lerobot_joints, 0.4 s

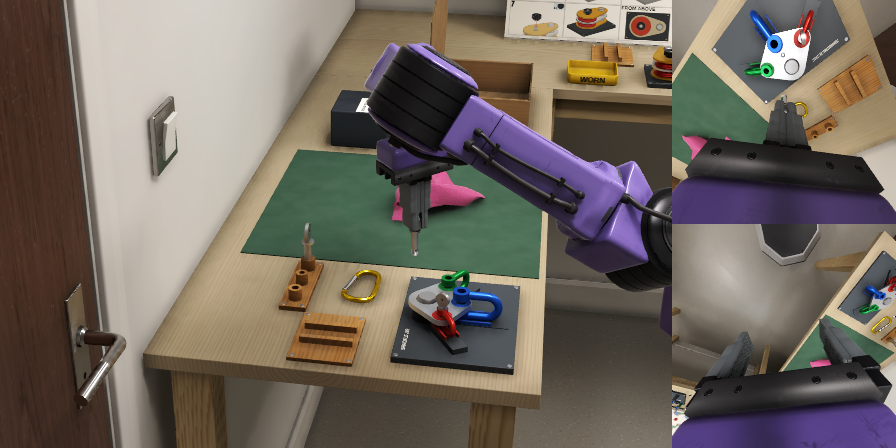R joints 150 37 73 110 101 117 -152, 345 -99 352, 0 0 -100, 0 100 0, 94. L joints 145 49 32 107 -35 -82 59, 489 280 147, 2 -5 -100, -2 100 -5, 4. Torso joints 761. Camera -700 1032 839, 79 -42 -45, -47 -88 0
{"right_j1.pos": 150.0, "right_j2.pos": 37.0, "right_j3.pos": 72.6, "right_j4.pos": 109.9, "right_j5.pos": 101.2, "right_j6.pos": 117.1, "right_j7.pos": -151.5, "right_grip.pos": 100, "left_j1.pos": 144.7, "left_j2.pos": 49.0, "left_j3.pos": 31.7, "left_j4.pos": 106.6, "left_j5.pos": -35.2, "left_j6.pos": -82.1, "left_j7.pos": 59.3, "left_grip.pos": 4, "t1.pos": 761.0}

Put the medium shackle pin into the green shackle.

{"right_j1.pos": 150.0, "right_j2.pos": 37.0, "right_j3.pos": 72.6, "right_j4.pos": 109.9, "right_j5.pos": 101.2, "right_j6.pos": 117.1, "right_j7.pos": -151.5, "right_grip.pos": 100, "left_j1.pos": 147.0, "left_j2.pos": 45.7, "left_j3.pos": 29.1, "left_j4.pos": 114.3, "left_j5.pos": -37.2, "left_j6.pos": -73.0, "left_j7.pos": 73.2, "left_grip.pos": 0, "t1.pos": 760.9}
